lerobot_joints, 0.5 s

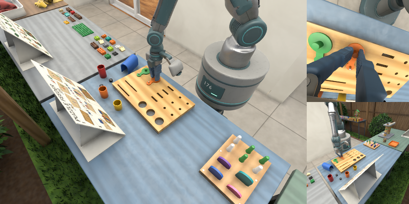R joints 38 34 127 11 21 -49, 363 -237 50, 1 8 -100, -2 100 8, 14. Torso joints 162. Base. Camera 853 294 729, -41 -47 -78, -76 65 1
{"j1.pos": 37.8, "j2.pos": 34.2, "j3.pos": 127.5, "j4.pos": 10.9, "j5.pos": 21.0, "j6.pos": -49.2, "grip.pos": 16, "t1.pos": 162.3, "forward.pos": 0.0, "left.pos": 0.0, "turn_left.pos": 0.0}

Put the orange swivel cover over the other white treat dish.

{"j1.pos": 37.7, "j2.pos": 34.2, "j3.pos": 127.6, "j4.pos": 10.9, "j5.pos": 20.9, "j6.pos": -49.2, "grip.pos": 33, "t1.pos": 162.1, "forward.pos": 0.0, "left.pos": 0.2, "turn_left.pos": 0.0}
